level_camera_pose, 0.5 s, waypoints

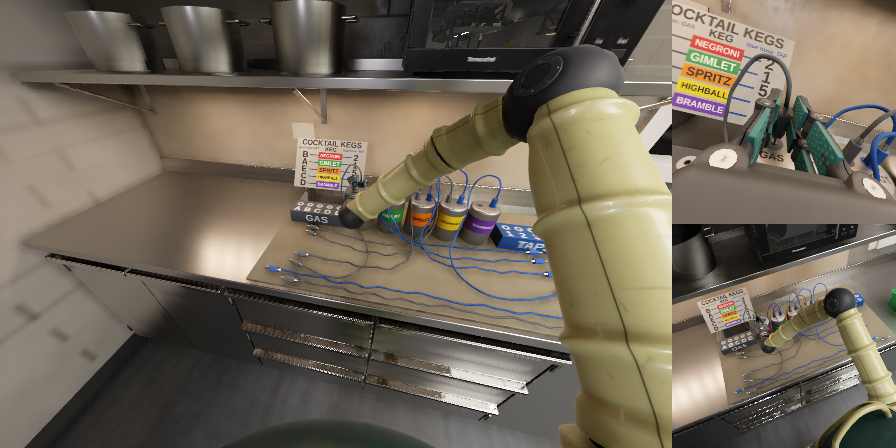R 97 392 797, 20 0 98, 98 2 -20, 18. Base. Camera 603, 0 60 80, 100 0 0
R524598449520500598598502480018 B500500500

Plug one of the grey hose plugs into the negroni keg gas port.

R524603449520500598598502480000
